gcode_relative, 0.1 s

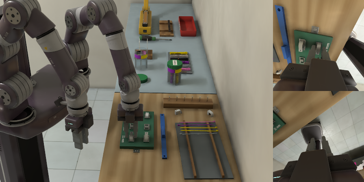R 306 -168 117, 0 0 -100, 0 -100 0, 24. L 392 46 41, 1 1 -100, -92 -38 -1, 24. Base. Camera 929 -1055 920, -37 79 -49, 91 42 0

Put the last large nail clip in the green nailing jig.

G4 P0
